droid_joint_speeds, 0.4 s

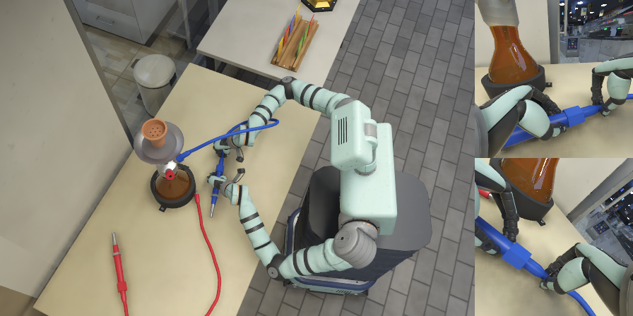R joints 63 52 -53 110 64 -101 108, 570 -168 780, 1 2 -100, 98 -18 0, 9, tips 14 23 106, 18 43 106, 3 46 106. L joints 52 18 -38 95 42 -68 93, 571 -74 782, 1 -67 -74, -100 -2 0, 15, tips 11 -23 104, 17 -50 105, 3 -52 106. Torso joints 149. Base. Camera 419 600 2260, 5 -46 -89, -99 -12 0

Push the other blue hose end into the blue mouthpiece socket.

[0.00, 0.00, 0.00, 0.00, 0.00, 0.00, 0.00, 0.84, -0.020, -0.138, 0.085, 0.012, 0.128, 0.061, -0.003, 0.080, 0.029, 0.00, 0.00, 0.00, 0.00, 0.00, 0.00, 0.00, 0.78, -0.008, 0.057, 0.019, 0.001, -0.033, 0.012, -0.001, -0.028, 0.011, 0.000, 0.000, 0.000, 0.000]
